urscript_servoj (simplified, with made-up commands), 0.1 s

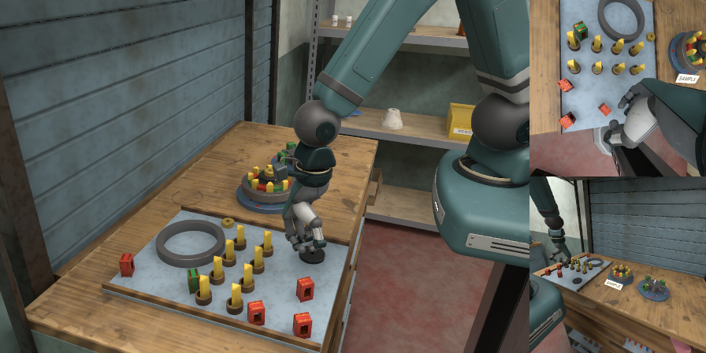R joints -33 21 127 32 78, 363 239 105, -43 43 -80, 56 -57 -60, 16, tips 17 25 106, 17 69 108, 6 43 75. Torso joints 656. Base. Camera 270 846 571, 25 -85 -46, -95 -30 3
servoj([-0.5720, 0.3732, 2.2151, 0.5546, 1.3582])
rq_move(212)
set_thumb([0.017, 0.025, 0.106])
set_index([0.017, 0.069, 0.108])
set_middle([0.006, 0.043, 0.075])
set_torso([0.656])
set_base([0.000, 0.000, 0.0000])

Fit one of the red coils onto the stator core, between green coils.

servoj([-0.5891, 0.4139, 2.2136, 0.5146, 1.3999])
set_middle([0.006, 0.044, 0.074])
set_base([0.000, 0.000, 0.0002])
